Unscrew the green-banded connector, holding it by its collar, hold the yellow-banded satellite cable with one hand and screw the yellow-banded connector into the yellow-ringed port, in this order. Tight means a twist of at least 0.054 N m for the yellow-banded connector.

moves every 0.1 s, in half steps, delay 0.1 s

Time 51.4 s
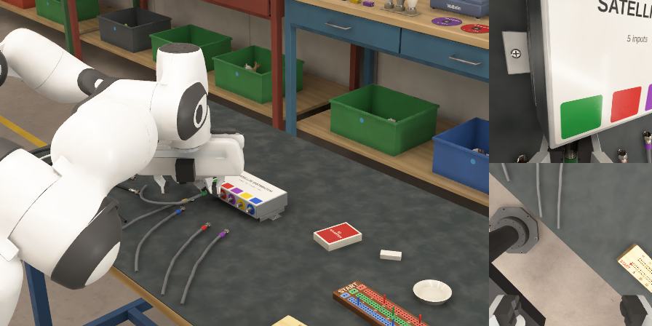C526 R472674587500599511600501493080e437616466 L473731694545587481558456432011e356635662

R501500499
hold
L500500500500500500500
R500500500 L500500497509500510500
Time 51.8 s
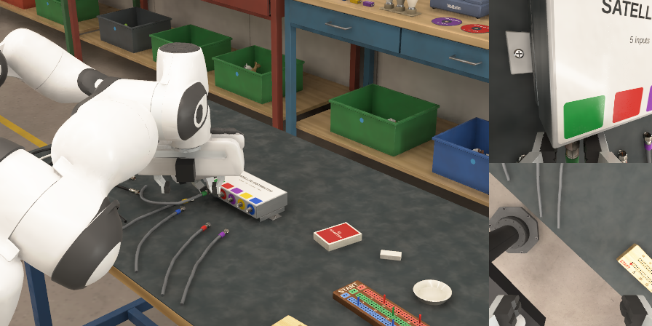C526 R472674586500599511600501493080e437616466 L473731694544588482559456432021e356635662

L499502501530500527500
L500500497546502539500
R501500499 L500500500554500548500
L500498503557500548500
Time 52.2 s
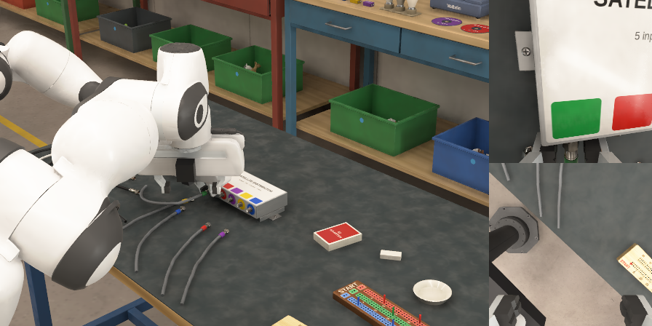C526 R472674587500599511600501493080e437616466 L473732694519598509565494424021e364635649

L499498501553500543500
L499496501542500534500
L499498501529500523486
L500498500516500512500
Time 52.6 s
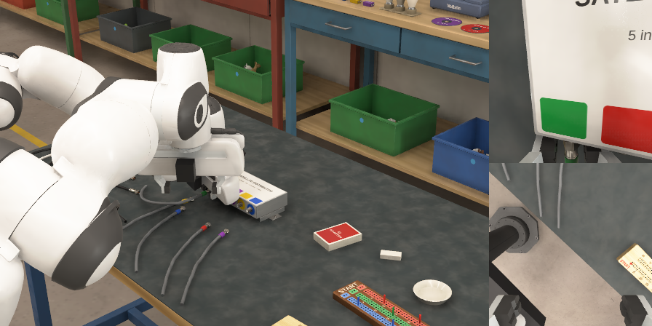C526 R472674586500599511600501493080e437616466 L473731695494592539561534429021e371641638

R499500501
hold
L500500500500500500500
L500502500486500488500
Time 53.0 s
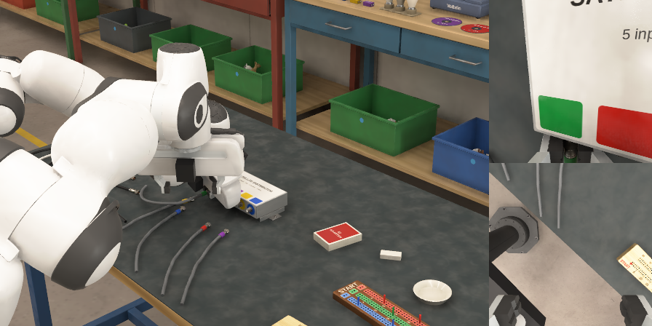C526 R472674586500599511600501493080e437616466 L473731694492591541561537430011e371642637

L501502499466500472500
R500500500 L501504499447500457500
L502504496437500446500
L503502497440498449500
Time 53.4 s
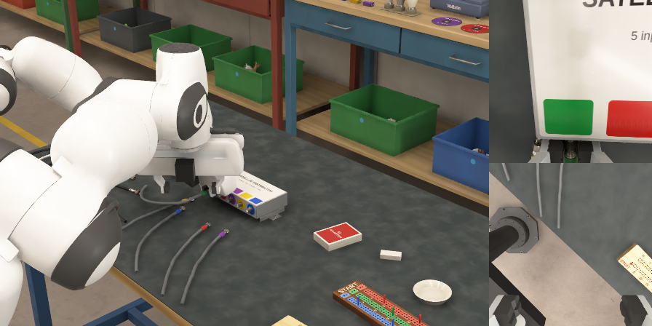C526 R472674586500599512600501493080e437616466 L473731694523597505564489424011e362635650

L503502497450498457500e454502586
L503500497466498472500
R501500501
L501500499499498499500
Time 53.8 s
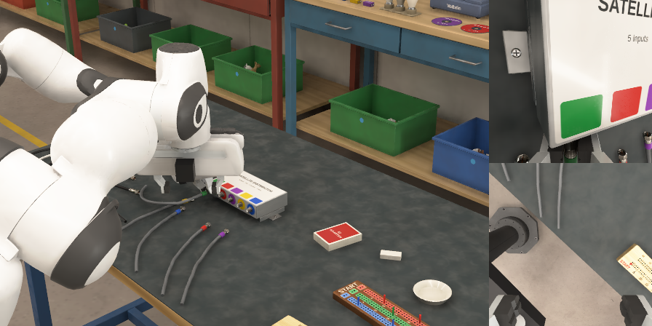C526 R472674587500599511600501493080e437616466 L473731694544588481559456432011e355635663

R501500499
L500500500500500500510
R501500499
hold
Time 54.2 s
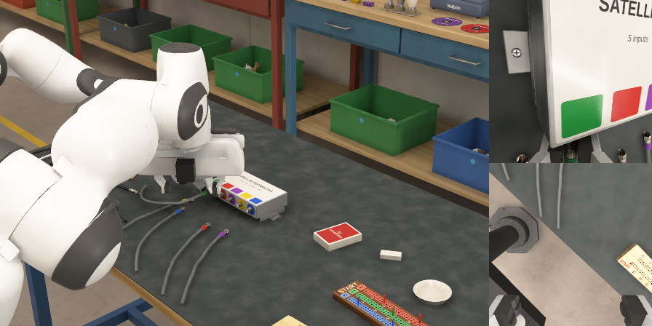C526 R473674586500599511600501493080e437616466 L473731694544588481559456432012e355635663

hold
L500500500
L500502500512500510500
L499502501530500527500
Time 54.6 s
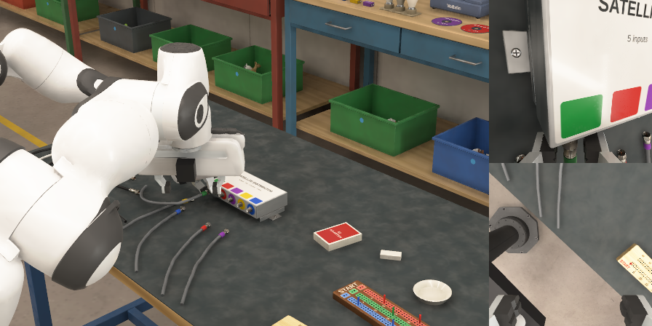C526 R472674587500599511600501493080e437616466 L473732694541590485560461431021e356635661

L502500496545500540500
R500500500 L499500501554500548500
L499498501557500548500
L499496501553500543500
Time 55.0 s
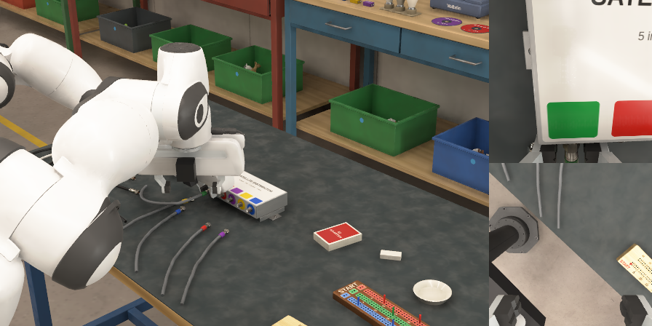C526 R473674587500599511600501493080e437616466 L473732694510598519565508425021e366637645

L499496501541500533500
L500498503529500523486
R499500501 L500498503518500514500
hold
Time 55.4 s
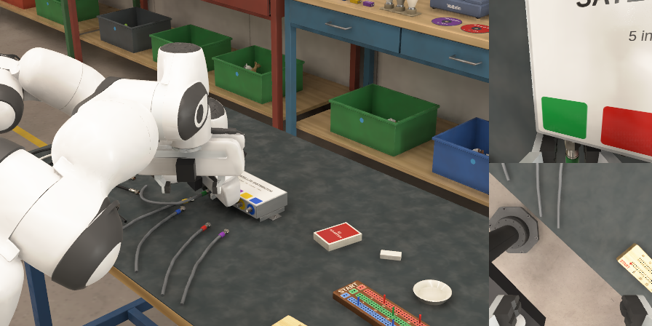C526 R473674587500599511600501493080e437616466 L473731695492591541561537430021e371642638

L500500500
R500500500
hold
L500500500
L500502500486500488500
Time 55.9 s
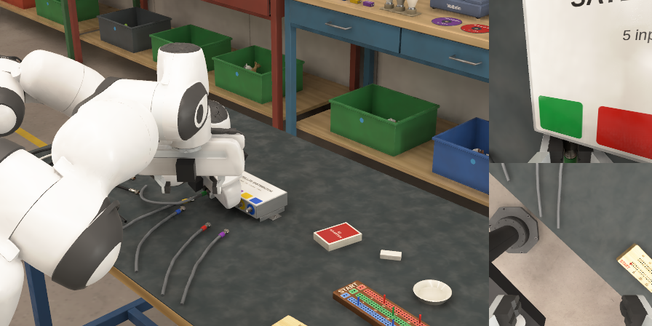C526 R473674587500599511600501493080e437616466 L473731694492591542561538430011e371642637

L501502499466500472500
L500504497447500457500
L502504496437500446500
L502502496439500448500
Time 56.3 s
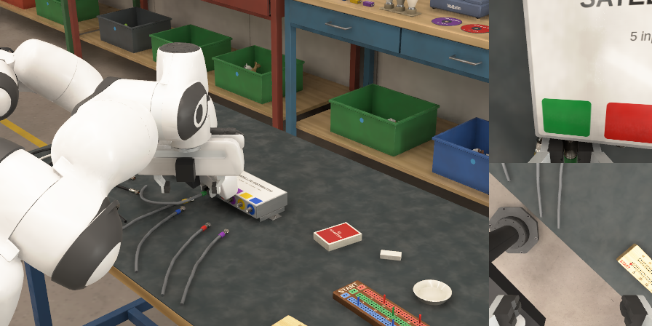C526 R472674586500599511600501493080e437616466 L473731694517598512565498424011e362635650

L502502496450498457510
L501500499467498473500
L501500499488498490500
hold
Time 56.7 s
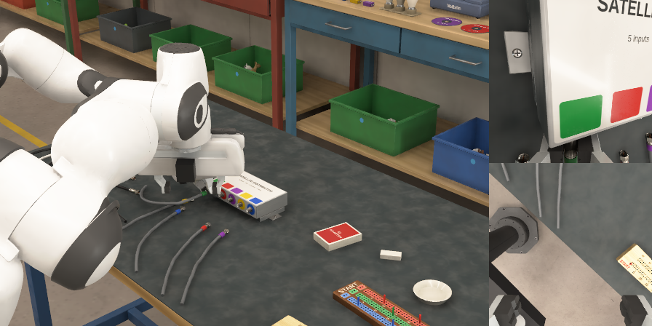C526 R472674587500599511600501493080e437616466 L473731694544588481558456432021e355635663

R500500497
L499502501512500510500
R500500500 L499502501530500527500
L502500496545500540500
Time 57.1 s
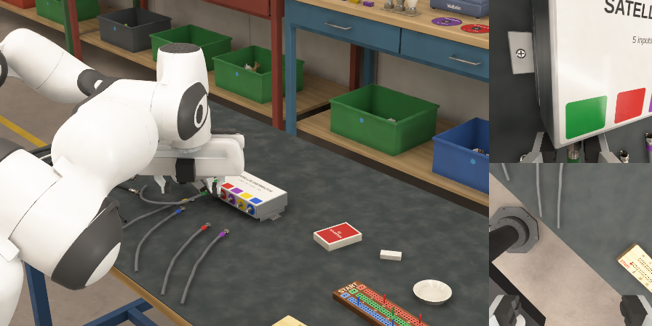C526 R472674586500599511600501493080e437616466 L473732694539591487561464430021e358635657

R500500500 L500498500556500549500
L499498501557500548500
L500496500553500543500
L497498503542500534500
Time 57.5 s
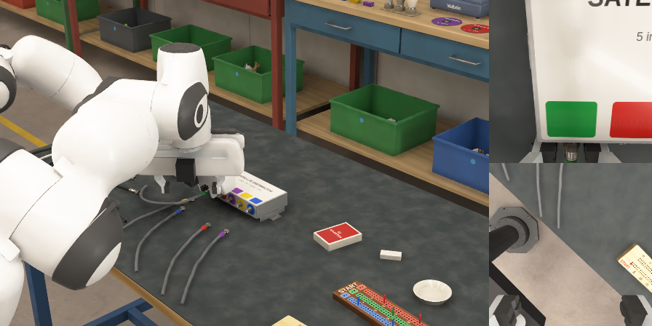C526 R472674586500599511600501493080e437616466 L473731694502596528564520426021e368638641

R500500500 L500498500529500523486
L499498501515500513500
R500500503
L500500500
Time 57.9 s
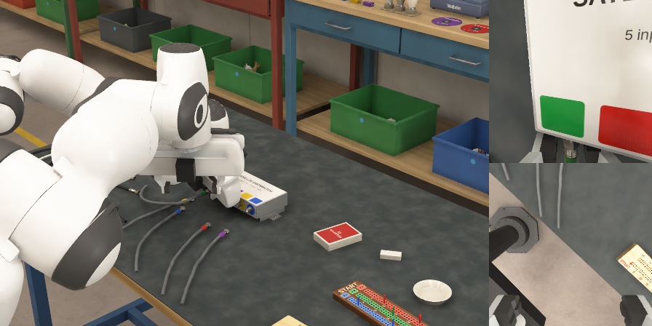C526 R472674586500599511600501493080e437616466 L473731695492591541561537430021e371642637

hold
hold
R499500499
L500502500486500488500
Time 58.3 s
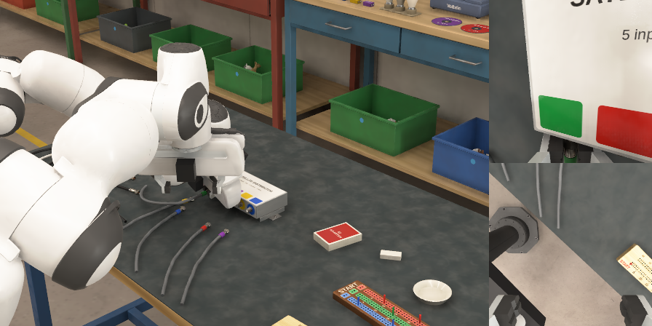C526 R472674587500599511600501493080e437616466 L473731694492591541561537430011e371642637

R500500500 L501504499466500472500
L500504497448500455500
L500504497437500446500
L502504496440498449500
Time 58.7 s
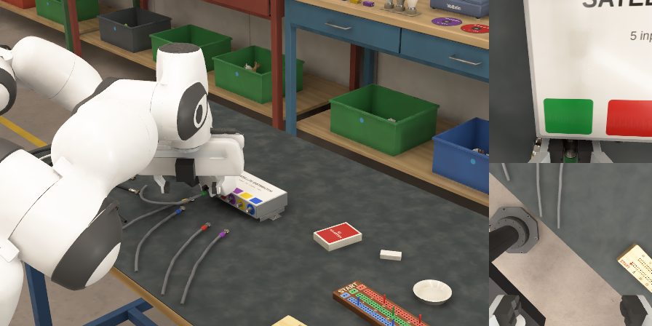C526 R472674586500599512600501493080e437616466 L473731694523597505564489424011e362635650

L503502497450498457510
L503500497467498473500
L501500499488498490500
hold
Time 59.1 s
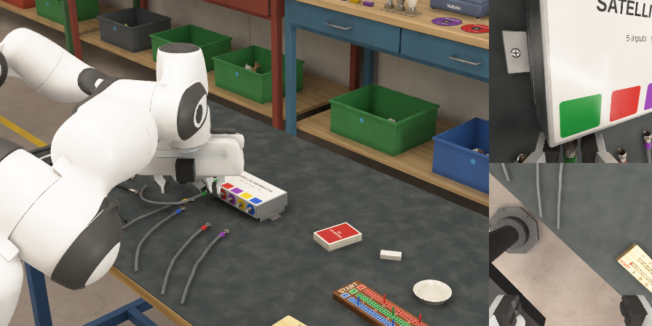C526 R472674587500599511600501493080e437616466 L474731694544588481558456432021e356635662

R501500499
L499502501512498510500
R500500500 L499502499530500527500
L502500496545502540500
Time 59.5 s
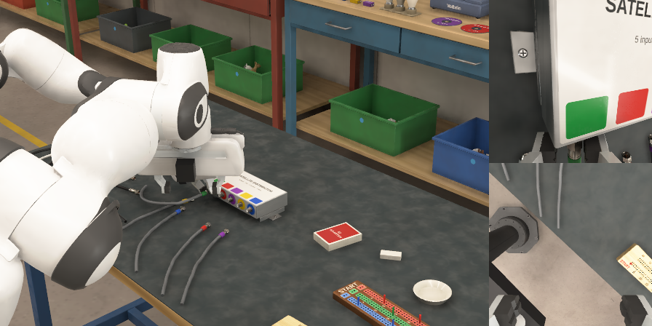C526 R472674586500599511600501493080e437616466 L473732694536593490562469428021e359634657

R500500500 L500500503555500548500
L497498503557500548500
L500496500553500543500
R499500501 L501496501542500534500
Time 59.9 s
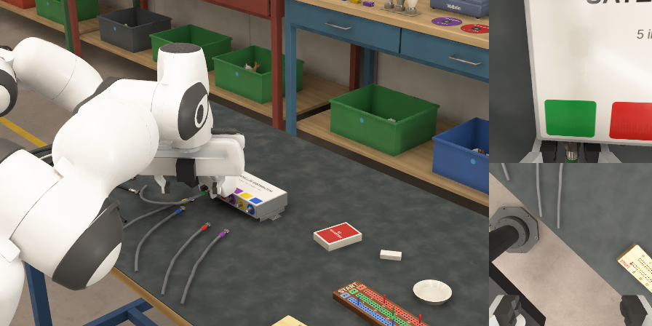C526 R472674586500599511600501493080e437616466 L473731694503596528564520426021e368638641

L499500501529500523486
R500500500 L499498501516500512500
hold
hold
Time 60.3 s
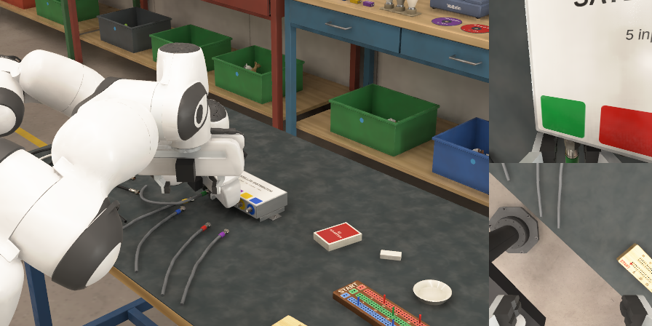C526 R473674586500599511600501493080e437616466 L473731695492591541561537430021e371642637

L499502499
hold
R500500500
L500502500488500490500
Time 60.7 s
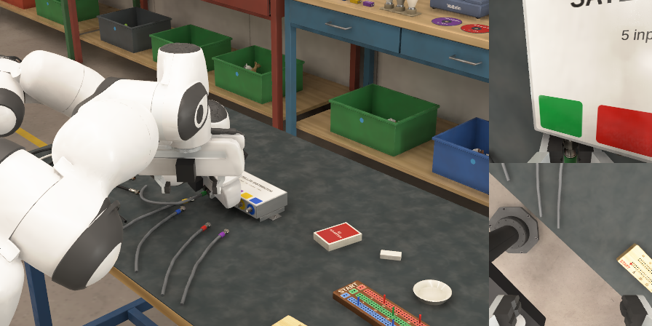C526 R472674587500599511600501493080e437616466 L473731694492591541561537430011e371642637

L499504499466500472500
L500504497447500457500
R500500500 L500506497436500448500
L502504496439498448500
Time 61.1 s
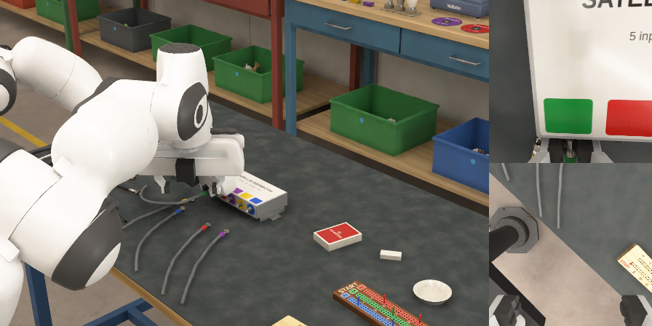C526 R472674586500599512600501493080e437616466 L473731694523597506564489424011e362635650

L502504496450498457510
L502502496467498473500
L501502499486498491500
R501500499
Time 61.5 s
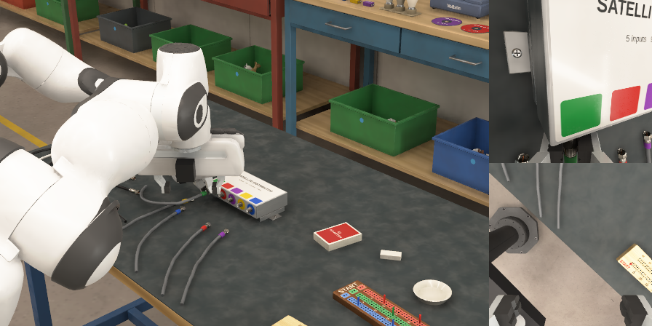C526 R472674587500599511600501493080e437616466 L473731694544587481558455432011e356635662

hold
hold
hold
R500500500 L500500497512500510500
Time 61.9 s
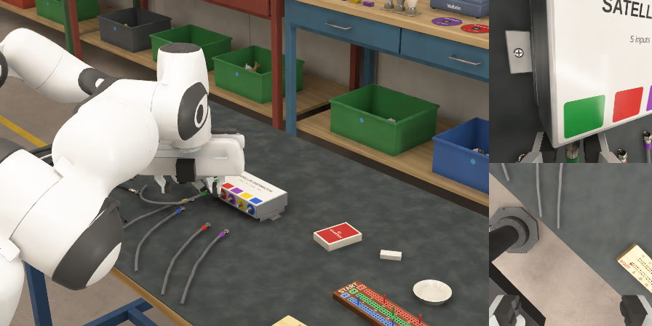C526 R472674587500599511600501493080e437616466 L473731694544588481559456432021e356635661

L499502499531500525500
L500500497546502539500
R500500500 L500500503554500548500
L500498503557500548500
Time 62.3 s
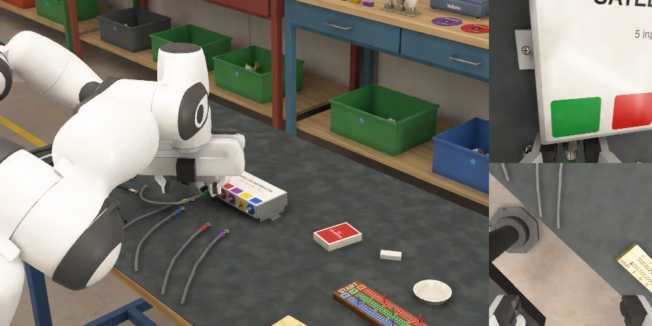C526 R472674587500599511600501493080e437616466 L473732694518598509565495424021e364635648

L500496500553500543500
L500496503541500533500
L500498503529500523486
L499498501516500512500
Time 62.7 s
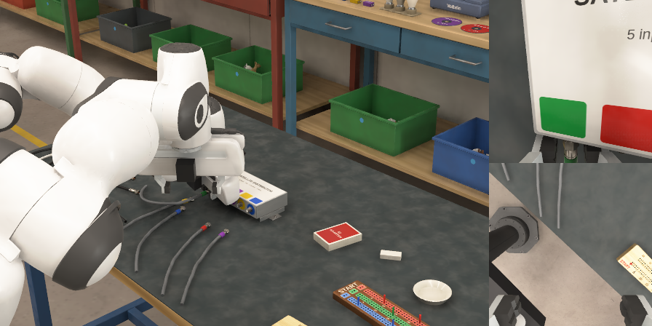C526 R472674587500599511600501493080e437616466 L473731695494592539562534429021e371641637

hold
L499500501501500501500
hold
hold
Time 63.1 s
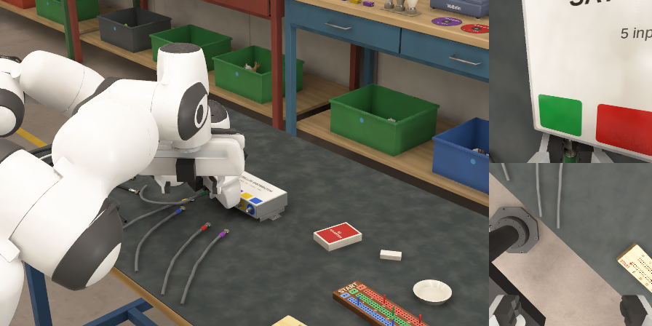C526 R473674586500599511600501493080e437616466 L473731694492591541561537430011e372642636

L500502500
L500504500486500488500
L500506500466500472500
L500506500447500457500
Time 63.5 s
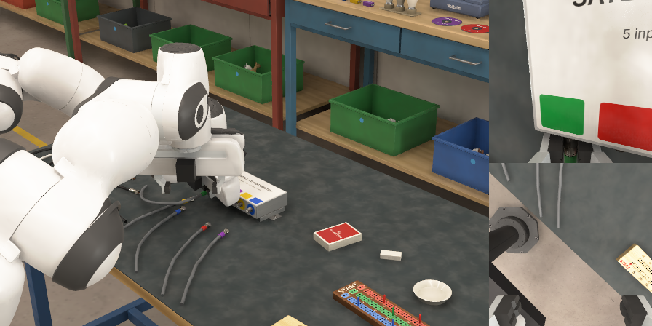C526 R472674587500599511600501493080e437616466 L473731694506597524564515425011e368638640

R500502500 L500506497436500448500
L502506496440498449500
L503504497450496457500
L503502497467498473500
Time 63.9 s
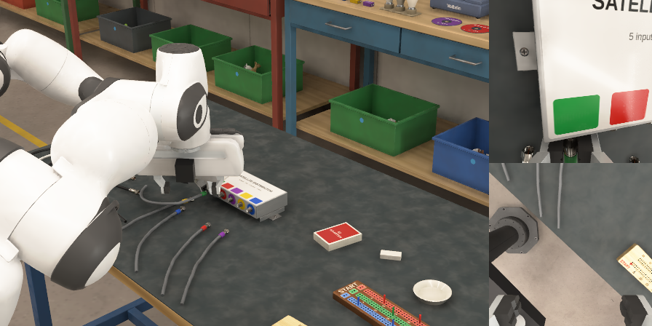C526 R472674586500599512600501493080e437616466 L473731694540591486560463429011e357634658

R503500500 L501502499488498490500e486506529
Le495504510
L501502499
L501502499499500499510
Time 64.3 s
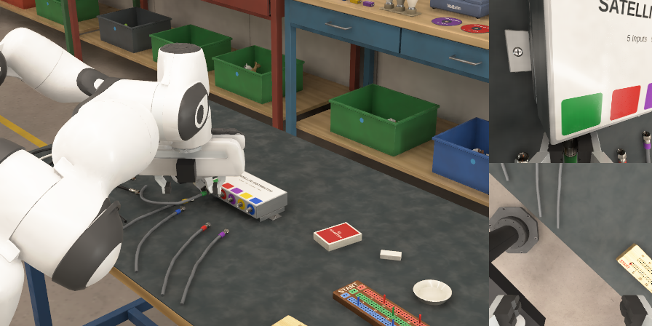C526 R473674587500599511600501493080e437616466 L473731694544588482559457432011e355635662

R500500500
L500502500
hold
hold
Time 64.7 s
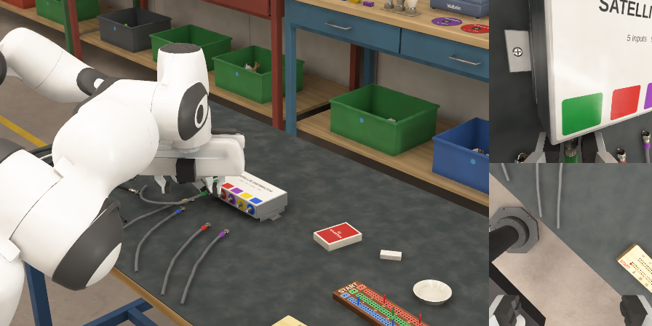C526 R473674587500599511600501493080e437616466 L473731694544588481559456432021e355635662

hold
hold
L500502500512500510500
L500502500530500527500
L502500496545502540500
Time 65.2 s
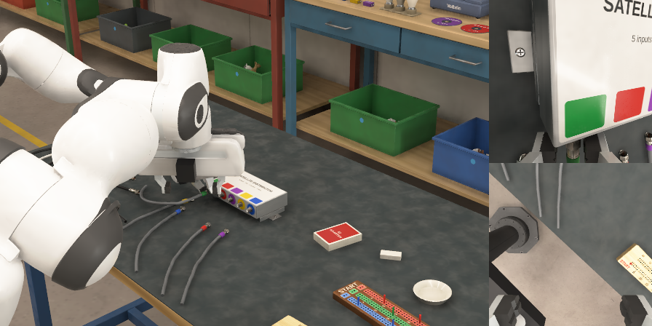C526 R472674587500599511600501493080e437616466 L473732694539591487561464430021e358634657

R500500500 L499498501556500549500
L498498504557500548500
L500496500553500543500
L499496501541500533500
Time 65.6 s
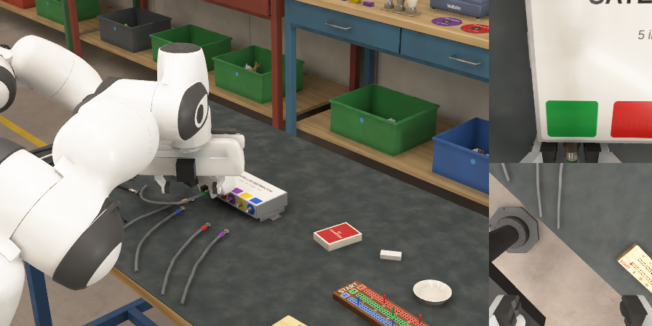C526 R473674587500599511600501493080e437616466 L473732694506597524565514425021e368638642

R500500500 L500496500529500523486
L500498503516500512500
R499500501 L501502499507500505500
hold
